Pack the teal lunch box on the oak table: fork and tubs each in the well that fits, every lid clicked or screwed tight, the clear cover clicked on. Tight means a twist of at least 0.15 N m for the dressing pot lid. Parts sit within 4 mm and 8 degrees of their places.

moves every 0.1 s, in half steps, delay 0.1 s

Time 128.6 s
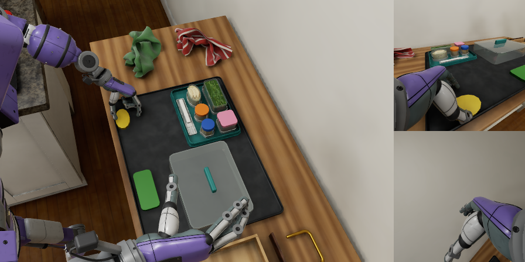C557 R508627304537513592593493464096t515488623i521606624m504606625r487607622e458674214 L447751424508585448402498481043t519494624i515416625m507456575r490460566e359668441

L486490492t492493500
L483496493t495496500
L487506495t499500500
L492508499t501502500
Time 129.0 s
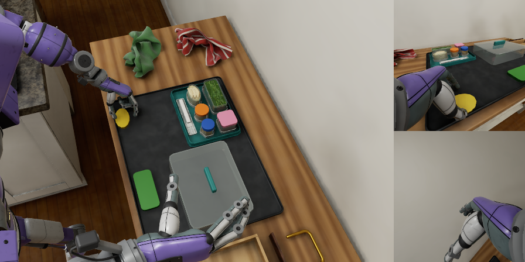C557 R508627304537513592593493464096t515488623i521606624m504606625r487607622e458674214 L445749422510585449402499479034t510485625i515416625m507456575r490460566e358663441

L500510500t502504500
L505508498t502506500
L513502501t503504500
L516502502t503503500
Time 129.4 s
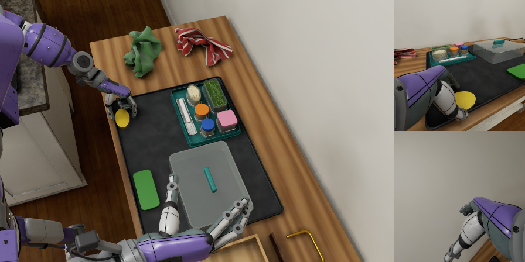C557 R508627304537513592593493464096t515488623i521606624m504606625r487607622e458674214 L444750422510585449402499479037t512488625i515416625m507456575r490460566e358663441

L517502505
L517502505t501501500
L517502505
L516504502t501495500
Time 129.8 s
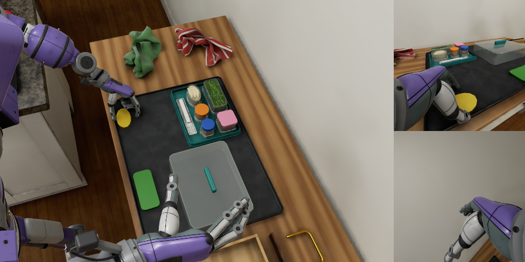C557 R508627304537513592593493464096t515488623i521606624m504606625r487607622e458674214 L447751423510585449402499479045t515496624i515416625m507456575r490460566e359667441

L516508502t501491500
L514510503t501487500
L512510503t500484500
Lt499482500
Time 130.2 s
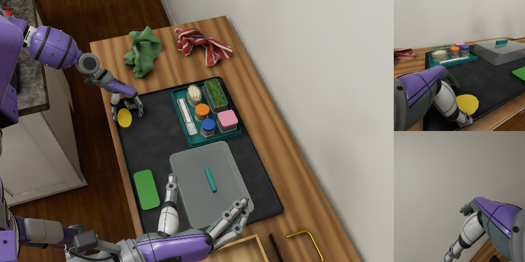C557 R508627304537513592593493464096t515488623i521606624m504606625r487607622e458674214 L449752424510585449402499479050t517501624i515416625m507456575r490460566e360670441

Lt498480499
Lt497479499
Lt496478499
Lt496489501i500505500m500500499
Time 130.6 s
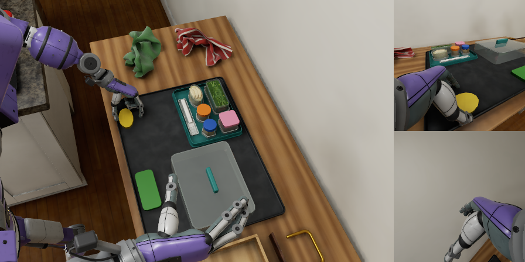C557 R508627304537513592593493464096t515488623i521606624m504606625r487607622e458674214 L449752424509585449402498479046t519497624i515416625m507456575r490460566e360670441

L504504500t497487501i501511500m500500497r500500497
L496498499501494496500t498494501i500499500m499500500r500500501
L486492497501490498500t497493500m500500501r500500501
L488488497501492498500t497494500
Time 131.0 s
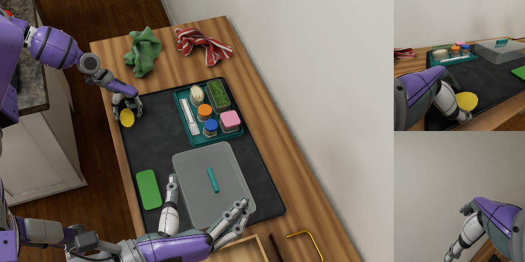C557 R508628304537513592593493464096t515488623i521606624m504606625r487607622e458674214 L449752424510585449402499478040t518494625i516423626m506456573r490460564e360669441

L494492498t497496500
Lt499500500
hold
L502498501t501502500
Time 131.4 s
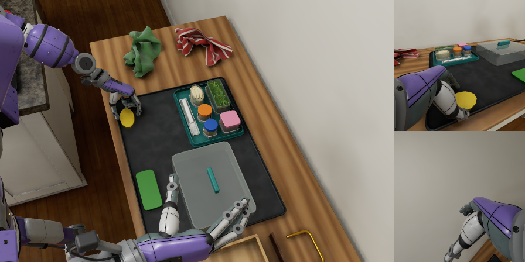C557 R508627304537513592593493464096t515488623i521606624m504606625r487607622e458674214 L448750423513585450403499475038t514489624i515416625m507456574r490460566e359665441

R500500500 L504494501500502500500
L508492501501502498500
L514496503t500501500
L514502503
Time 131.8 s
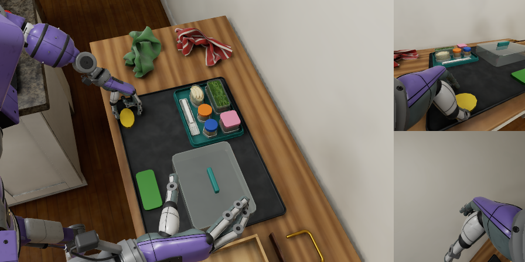C557 R508627304537513592593493464096t515488623i521606624m504606625r487607622e458674214 L449749424513585450403500475039t515490624i515416625m507456574r490460566e359665441

L509508504
L504510501
hold
L502502501
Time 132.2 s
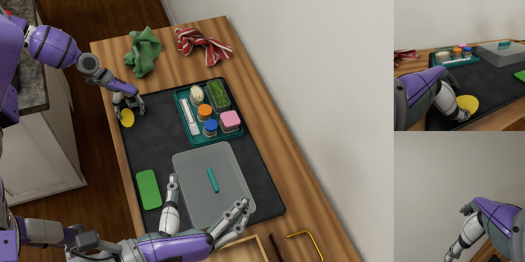C557 R508627304537513592593493464096t515488623i521606624m504606625r487607622e458674214 L451750424513585450403500475040t516491624i515416625m507456574r490460566e360668441

L508502501
L516502504
L518502503t499499500
L517502505t498498500
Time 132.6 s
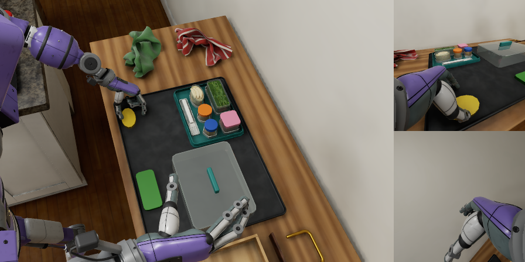C557 R508627304537513592593493464096t515488623i521606624m504606625r487607622e458674214 L453750425513585450403500476041t516492624i515416625m507456574r490460566e360670441

L512502503
L508498501
L502492501
L494488498t498498500
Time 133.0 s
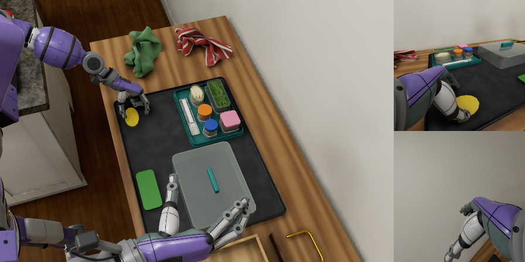C557 R508627304537513592593493464096t515488623i521606624m504606625r487607622e458674214 L455750425513585450403500476040t515491624i515416625m507456574r490460566e361672441

L481488495
L477494493t501500500
hold
L496500499t501501500
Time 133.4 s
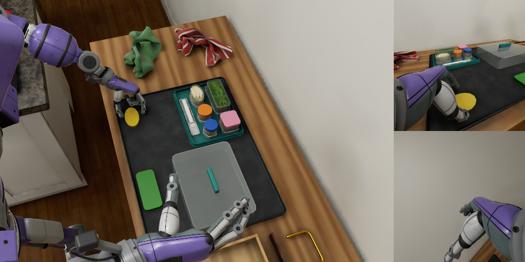C557 R508627304537513592593493464096t515488623i521606624m504606625r487607622e458674214 L451748424513586450403500475039t514490624i515416625m507456574r490460566e360668441

hold
hold
L500508500
L497516501
L497518501
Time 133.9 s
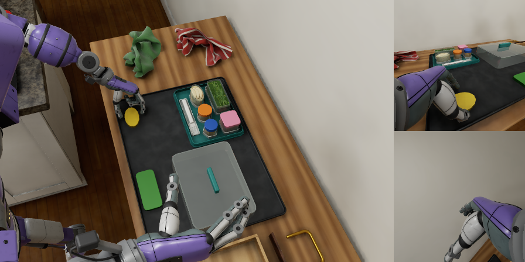C557 R508627304537513592593493464096t515488623i521606624m504606625r487607622e458674214 L451749424513585450403500476040t515491624i515416625m507456574r490460566e360668441

L500516500
L501512498
L500510500
hold
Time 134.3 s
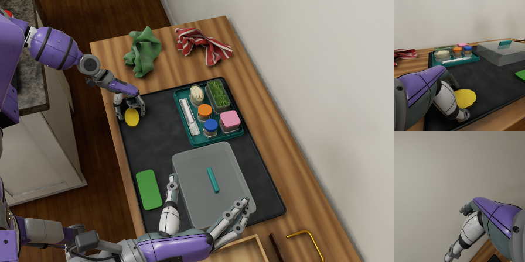C557 R508627304537513592593493464096t515488623i521606624m504606625r487607622e458674214 L451752424513585450403500476040t515491624i515416625m507456574r490460566e360670441

hold
hold
Lt499495500i500505500
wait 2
Lt499496500i500505500
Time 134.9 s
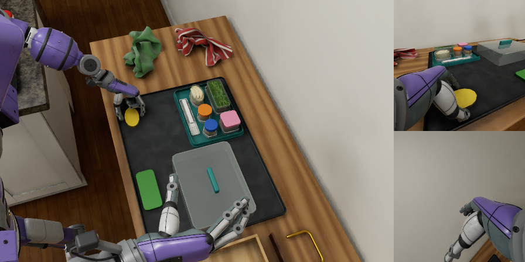C557 R508627304537513592593493464096t515488623i521606624m504606625r487607622e458674214 L451752424513585450403500475036t516489625i515419625m507456574r490460566e360670441

Li500505500
Lt499496500
Lt499496500i500505500
Lt499500500i500501500
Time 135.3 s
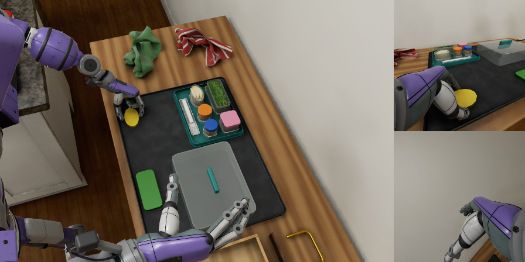C557 R508627304537513592593493464096t515488623i521606624m504606625r487607622e458674214 L451752424513585450403500475032t516487625i516424626m507456574r490460566e360670441

Lt499494499i500507499m500500499r500500499
Lt500487498i501513498m500500497r500500497
Lt500482497i501517496
Lm500500497r500500497
Lt500482497i501518496m500500497r500500497
Lm500500497
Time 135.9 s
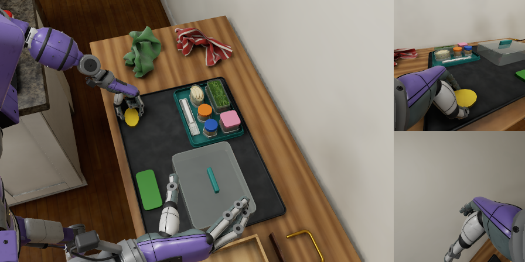C557 R508627304537513592593493464096t515488623i521606624m504606625r487607622e458674214 L451752424513585450403500475029t516485624i515425625m507456571r490460563e360670441

Lm500500497r500500497
hold
Li503518497m500500497r500499497
L509496504
